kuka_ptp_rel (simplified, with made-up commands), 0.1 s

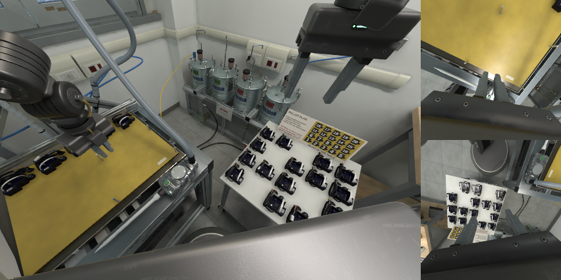R joints 163 35 -114 126 -73 59 -158, 330 -239 1309, 0 0 -100, 42 91 0, 62. L joints 126 38 -119 129 -73 14 50, 439 283 1078, 6 7 -100, 81 -58 1, 14. Torso joints 773. Base. Head -9 51. Camera 125 -12 1463, 62 -10 -78, -16 -99 0

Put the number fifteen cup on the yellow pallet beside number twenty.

R: PTP_REL {A1 -0.01, A2 0.02, A3 0.03, A4 0.05, A5 0.03, A6 -0.02, A7 0.07}
L: PTP_REL {A1 -0.19, A2 -4.09, A3 1.96, A4 -0.69, A5 0.62, A6 1.35, A7 4.62}
